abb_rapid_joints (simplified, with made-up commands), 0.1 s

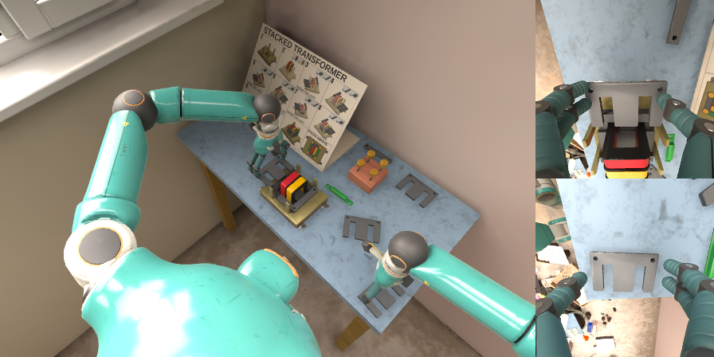R joints 67 69 -70 130 -103 81 -88, 329 -213 54, 0 0 -100, 96 -29 0, 91, tips 0 -54 146, 12 53 147, -12 53 147. L joints 88 56 -86 90 -86 76 30, 497 201 80, -1 1 -100, 93 -38 -1, 79, tips 0 47 145, 12 -50 147, -12 -48 147. Torso joints 485. Base. Camera 11 -130 916, 44 31 -84, 51 -86 -6
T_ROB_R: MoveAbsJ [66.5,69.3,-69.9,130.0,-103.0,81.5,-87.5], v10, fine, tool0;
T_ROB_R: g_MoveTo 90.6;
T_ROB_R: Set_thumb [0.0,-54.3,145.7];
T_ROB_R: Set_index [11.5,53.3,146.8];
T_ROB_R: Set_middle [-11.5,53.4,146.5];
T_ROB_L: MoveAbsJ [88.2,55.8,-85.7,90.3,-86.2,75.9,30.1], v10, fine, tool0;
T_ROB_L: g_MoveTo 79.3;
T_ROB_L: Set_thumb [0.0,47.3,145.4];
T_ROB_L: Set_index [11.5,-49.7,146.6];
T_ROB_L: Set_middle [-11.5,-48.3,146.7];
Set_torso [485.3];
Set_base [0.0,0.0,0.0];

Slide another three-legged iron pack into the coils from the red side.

T_ROB_R: MoveAbsJ [66.5,69.3,-69.9,129.9,-103.0,81.5,-87.5], v10, fine, tool0;
T_ROB_R: g_MoveTo 91.0;
T_ROB_R: Set_thumb [0.0,-54.5,145.7];
T_ROB_R: Set_index [11.5,52.9,146.0];
T_ROB_R: Set_middle [-11.5,53.8,146.5];
T_ROB_L: MoveAbsJ [87.8,55.0,-85.9,90.8,-86.8,75.3,31.4], v50, fine, tool0;
T_ROB_L: g_MoveTo 64.7;
T_ROB_L: Set_thumb [0.0,12.3,138.1];
T_ROB_L: Set_index [11.5,-21.6,143.5];
T_ROB_L: Set_middle [-11.5,-20.4,143.4];
Set_base [0.1,0.1,0.0];
